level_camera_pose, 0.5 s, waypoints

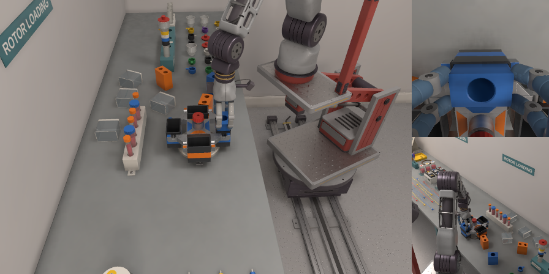R 56 663 813, 1 100 0, 5 0 -100, 61, tips 18 -38 146, 18 40 146, -18 39 146, -18 -38 146. Base. Camera 785, 0 68 73, 100 0 0
R514666453501600500505500400061t500500500i500500500m500500500r500500500 B500500500

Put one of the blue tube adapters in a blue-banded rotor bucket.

R514669453500600499505499400047t500517497i500476495m500476495r500522496
